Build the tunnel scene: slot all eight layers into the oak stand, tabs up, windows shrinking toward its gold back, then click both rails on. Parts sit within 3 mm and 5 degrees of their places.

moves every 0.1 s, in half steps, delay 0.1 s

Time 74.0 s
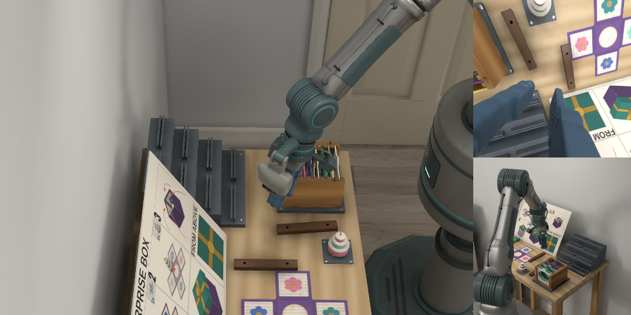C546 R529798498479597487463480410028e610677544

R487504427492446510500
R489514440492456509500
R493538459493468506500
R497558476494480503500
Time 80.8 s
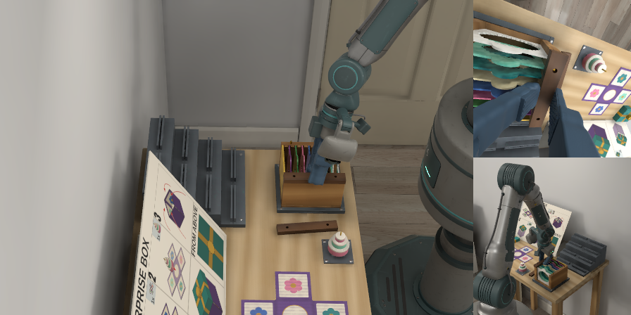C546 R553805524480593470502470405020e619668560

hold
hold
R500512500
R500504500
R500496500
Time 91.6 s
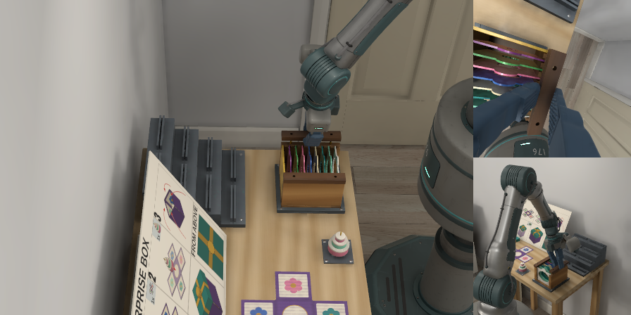C546 R553801559500595533499467595020e615670558

hold
R500504500502500500500
R502510500504502500500
R502512500
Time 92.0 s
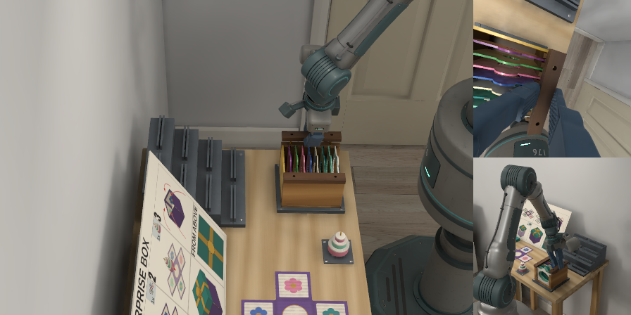C546 R553802559500594533500467594020e614671557

R502508500
R502508502
R502508502
hold
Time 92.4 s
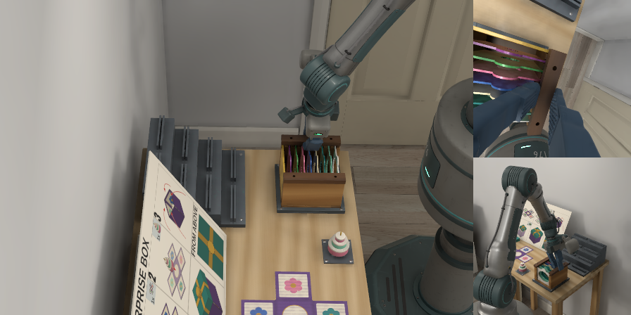C546 R553804559500594534500466594020e612672556

R502500500
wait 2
R502504502
R502508502
R502512502
R502516502
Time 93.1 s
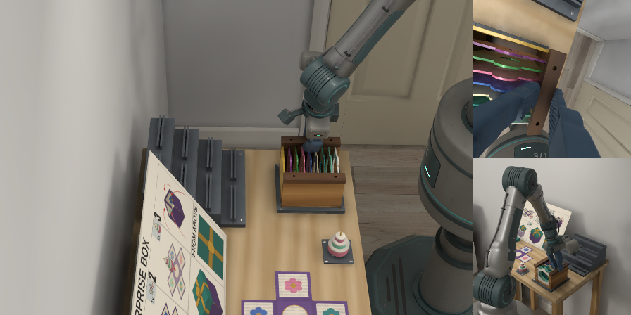C546 R553805559500594534500466594020e612672556

R502518502
R502522502
hold
hold
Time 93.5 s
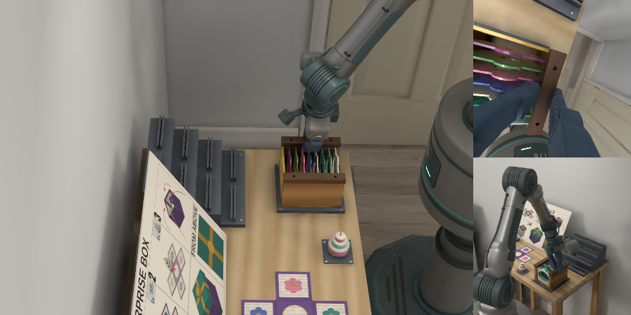C546 R553805559500594534500466594020e611673556

R502514502
R502506502
R502498502
R502492502
R502490502
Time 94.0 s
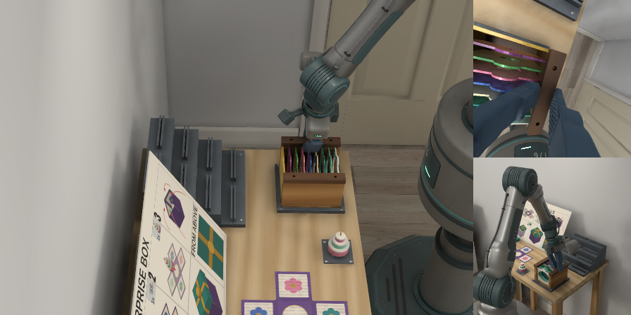C546 R553805559500594534500466594020e612672556

hold
hold
hold
R502498502
R502500502500500500510
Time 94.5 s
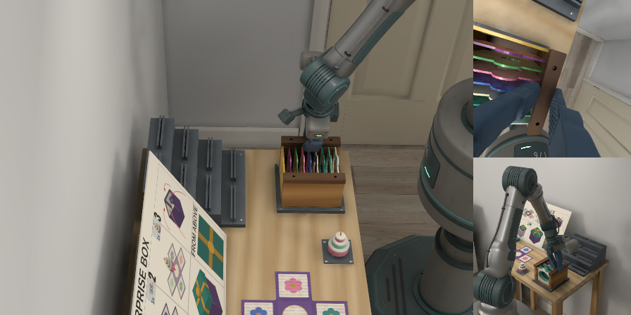C546 R553804559500594534500466594020e612672556

R502500502500500500507
hold
hold
hold
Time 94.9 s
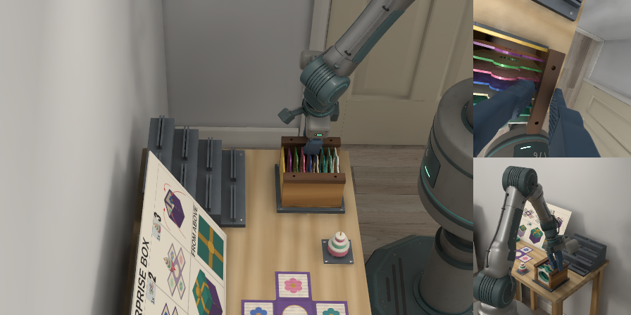C546 R553804559500594534500466594026e612672556

hold
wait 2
R502482500
R502462500500500500527
R502446498
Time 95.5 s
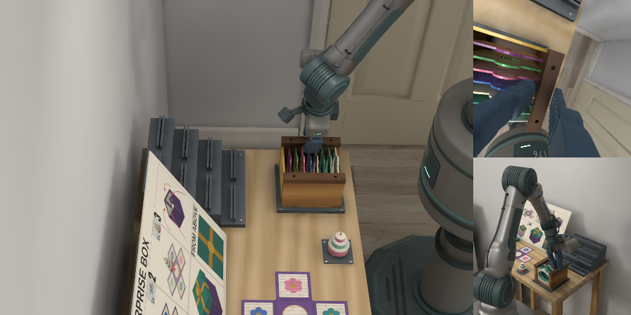C546 R552801558500594534500466594027e615671557

R504438494
R504428486
R502418480
R502420480
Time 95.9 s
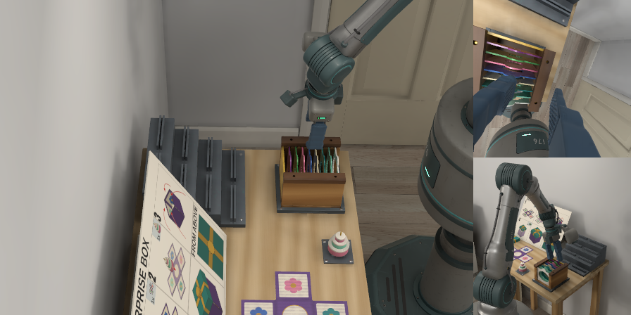C546 R553783555500594534500466594053e623666559

R502430482
R502448488
R502464492
R502482498
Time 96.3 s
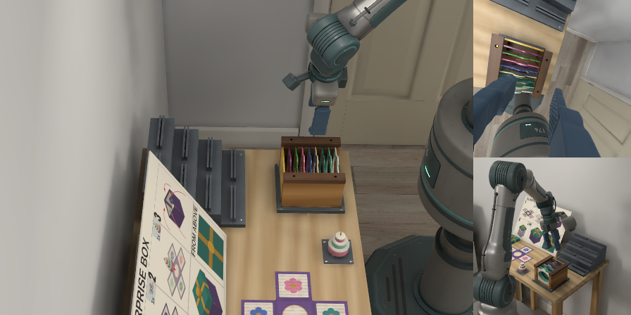C546 R553774552500594534500466594053e629664560

hold
R502498502
hold
hold
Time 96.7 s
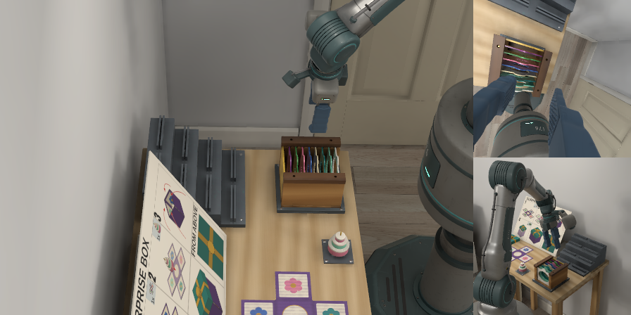C546 R553773552500594534500466594053e629664560

hold
hold
hold
hold
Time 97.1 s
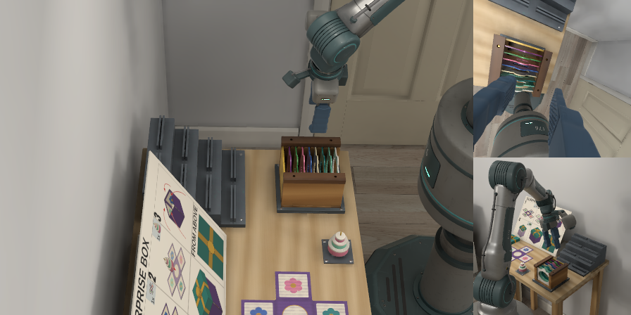C546 R553773552500594534500466594053e629664560

done
